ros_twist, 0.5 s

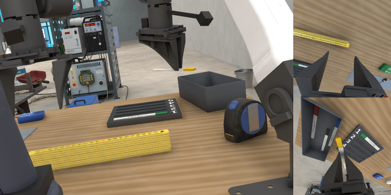R 479 -238 110, 15 3 -99, -67 74 -8, 11. L 261 48 107, -3 -3 -100, -1 100 -3, 75. Camera -226 -91 203, 97 -8 -22, -12 -98 -14

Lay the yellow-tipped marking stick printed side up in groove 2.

right_twist: {linear: {x: -0.050, y: 0.180, z: -0.110}, angular: {x: 0.04, y: 0.08, z: 1.34}}
right_gripper: {position: 0.006}
left_twist: {linear: {x: 0.000, y: 0.000, z: 0.000}, angular: {x: 0.00, y: 0.00, z: 0.00}}
left_gripper: {position: 0.075}
